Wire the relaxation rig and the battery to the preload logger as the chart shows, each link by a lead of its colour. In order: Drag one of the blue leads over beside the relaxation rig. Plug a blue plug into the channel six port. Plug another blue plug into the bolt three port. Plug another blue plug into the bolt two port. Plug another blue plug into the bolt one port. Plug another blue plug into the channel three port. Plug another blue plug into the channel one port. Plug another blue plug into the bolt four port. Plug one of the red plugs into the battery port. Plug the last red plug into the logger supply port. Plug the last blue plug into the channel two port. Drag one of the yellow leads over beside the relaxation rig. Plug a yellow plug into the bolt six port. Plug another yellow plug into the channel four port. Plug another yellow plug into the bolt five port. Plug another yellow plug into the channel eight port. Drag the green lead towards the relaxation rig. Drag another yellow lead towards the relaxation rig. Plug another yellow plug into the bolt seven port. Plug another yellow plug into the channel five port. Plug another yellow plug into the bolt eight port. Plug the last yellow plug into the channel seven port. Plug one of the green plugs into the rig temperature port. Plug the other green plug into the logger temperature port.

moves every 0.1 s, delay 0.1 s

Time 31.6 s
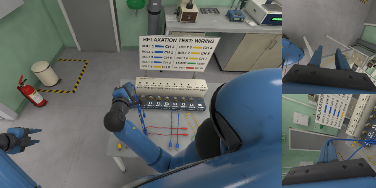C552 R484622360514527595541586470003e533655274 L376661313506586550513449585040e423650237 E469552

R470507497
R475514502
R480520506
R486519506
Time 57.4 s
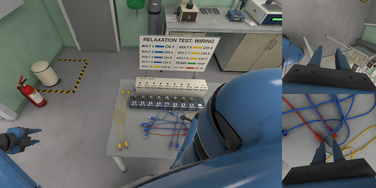C552 R584723341506599510541489591024e538655268 L376661313507586550513449585040e424650237 E469552

hold
R499487499
R498472498
R499458497
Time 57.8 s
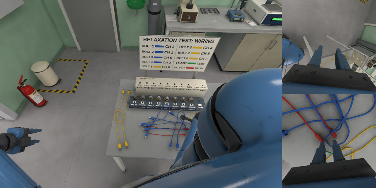C552 R583721341506599510541489591024e538655268 L376661313507586550513449585040e424650237 E469552

R499449498500500500512
R494455508503502507500
R487471521508504517500
R483495531512506525500
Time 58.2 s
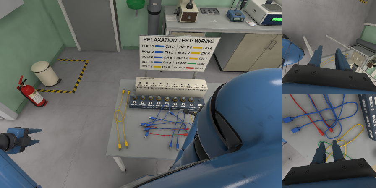C552 R582701342502599512542488590024e538655269 L376661313507586550513449585040e424650237 E469552

R481514538514507529500
R479524540515508530500
R479526538515509530500
R481523532514510527500
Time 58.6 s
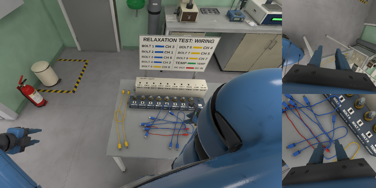C552 R573704357465588533555491583036e543655275 L376661313507586550513449585040e423650236 E469552

R484519527512509522500
R488514519509507517500
R492510513506506511500
R496506507503504506500
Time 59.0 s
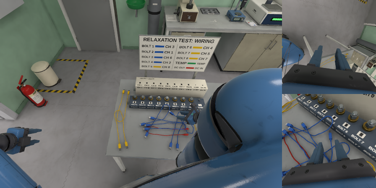C552 R566713369444564552567498574036e548654281 L376661313507586550513449585040e424650237 E469552

hold
hold
hold
hold
hold
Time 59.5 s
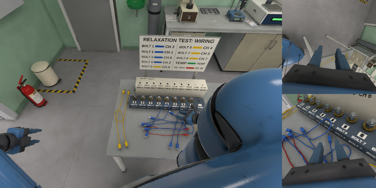C552 R565714371442560556569500572036e549654281 L376661313507586550513449585040e424650237 E469552

R494508506503499502487
R489516513505499505500
R486518515
R486515514501500501500
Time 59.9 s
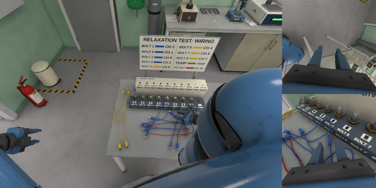C552 R563718374440556557569500573036e551654284 L376661313507586550513449585040e424650237 E469552

R488512511
R491508507
R495504503
hold
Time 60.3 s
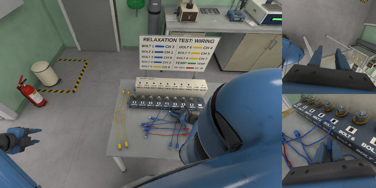C552 R557724379439555558569500573023e552653288 L376661313507586550513449585040e424650236 E469552

R501499500
R501499500500500500477
hold
R500500500
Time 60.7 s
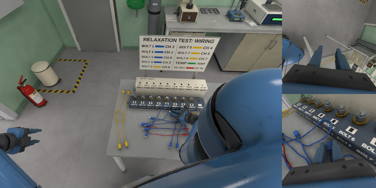C552 R557724379439555558569500573023e552653289 L376661313507586550513449585040e424650237 E469552

hold
hold
hold
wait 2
R500487500
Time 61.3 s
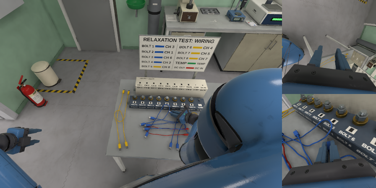C552 R557724379439555558569500573012e552653289 L376661313507586550513449585040e424650237 E469552

R500473501501499498500
R501463505505490490500
R502458512510480482500
R503462518513476477500
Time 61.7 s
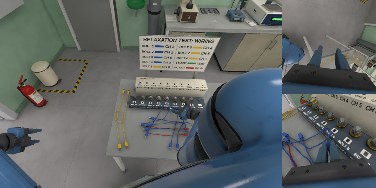C552 R558711381440558554560488579012e550654286 L376661313507586550513449585040e424650237 E469552

R504470522513475475500
R504476525513475474500
R505477526513475474500
R505478526513476474500
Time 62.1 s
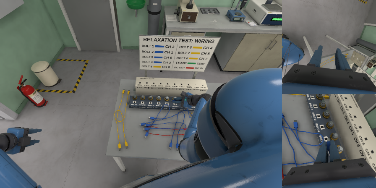C552 R559699389445570546522459588012e552652293 L376661313506586550513449585040e424650237 E469552

R505479527513476474500
R505480527512476473500
R505481528512476473500
R505482529512476473500
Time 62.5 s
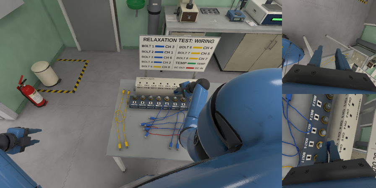C552 R562689403462582542463444574012e554648303 L376661313507586550513449585040e424650237 E469552

R505484528511476472500
R505486528511476472500
R505488528510477472500
R505494528510477471500
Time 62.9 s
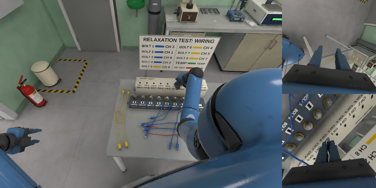C552 R564683416482587546419460543012e552644312 L376661313506586550513449585040e424650236 E469552

R504501527509477471500
R503508523508480475500
R503515518507485480500
R502519509504492489500
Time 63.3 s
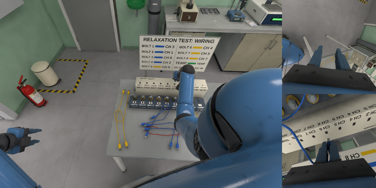C552 R566684427501584554401494510012e549642317 L376661313507586550513449585040e424650237 E469552

R501520502
R500513499
hold
R500500499
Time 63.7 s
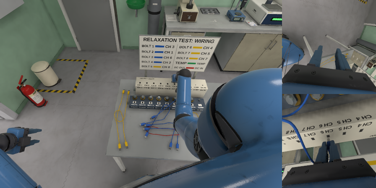C552 R566691429503583556400500506012e548642317 L376661313507586550513449585040e424650237 E469552

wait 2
R500502499
R500505499
R500506499
R500505500
